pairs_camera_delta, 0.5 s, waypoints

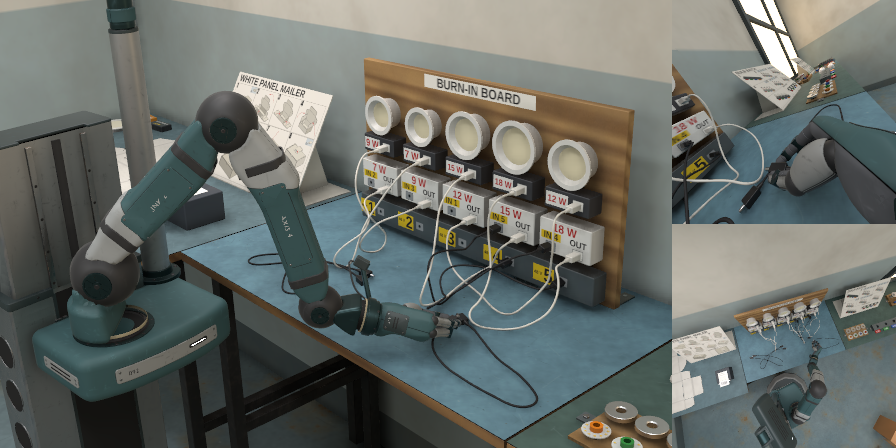R 202 172 1587, 75 8 66, 62 26 -74, 3, tips 15 33 124, 16 59 126, 6 45 64. Base. Camera 802, -5 -92 -38

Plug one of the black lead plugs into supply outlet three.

position x=-8 y=-21 z=-15 rotation rx=+0.0 ry=+0.5 rz=+0.2 grip=-3 thumb thumb_x=+1 thumb_y=+18 thumb_z=-7 index index_x=+3 index_y=-18 index_z=-7 middle middle_x=+0 middle_y=+0 middle_z=-1 | base forward=+0 left=+0 turn_left=+0.0
